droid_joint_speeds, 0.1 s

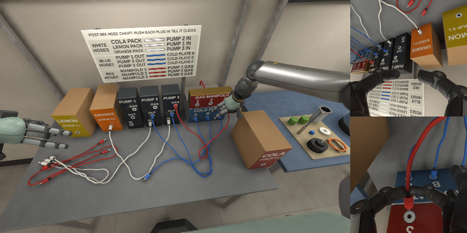R joints 94 50 -111 82 -61 -3 32, 641 -371 153, 24 -1 -97, -1 100 -1, 2, tips 0 -12 129, 23 74 146, 0 8 131, -23 75 146. L joints 91 99 -84 124 -55 10 -5, 492 386 331, 54 -39 -74, 58 82 -1, 26, tips 0 23 129, 23 -102 129, 0 -21 130, -23 -103 129. Torso joints 812. Base. Camera 133 -10 737, 66 -9 -75, -13 -99 0

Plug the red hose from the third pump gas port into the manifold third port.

[0.01, -0.19, -0.01, -0.35, -0.12, 0.25, -0.18, 1.00, 0.000, 0.000, 0.000, 0.000, 0.013, -0.002, 0.000, 0.000, 0.000, 0.000, 0.000, 0.000, 0.00, 0.00, 0.00, 0.00, 0.00, 0.00, 0.00, 0.79, 0.000, 0.000, 0.000, 0.000, 0.000, 0.000, 0.000, 0.000, 0.000, 0.000, 0.000, 0.000, 0.000, 0.000, 0.000, 0.00]
